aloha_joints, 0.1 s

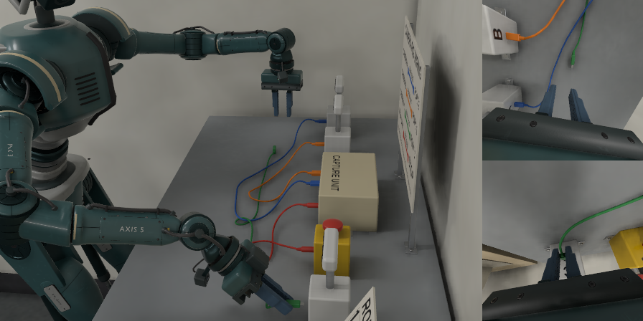R joints 49 64 -64 86 49 -36 33, 603 -413 894, 72 1 -69, -3 100 -1, 12. L joints 66 52 -59 82 73 -99 109, 518 360 958, 0 1 -100, -100 9 0, 26. Torso joints 426. Base. Camera 704 -1265 1587, -17 89 -43, 98 17 -5
[1.147, 0.914, -1.036, 1.434, 1.280, -1.724, 1.906, 0.24, 0.862, 1.110, -1.121, 1.503, 0.857, -0.620, 0.576, 0.11, 0.426, 0.000, 0.000, 0.000]

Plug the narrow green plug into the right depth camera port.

[1.147, 0.915, -1.035, 1.434, 1.280, -1.724, 1.907, 0.24, 0.874, 1.094, -1.122, 1.480, 0.870, -0.623, 0.556, 0.00, 0.426, 0.000, 0.000, 0.000]
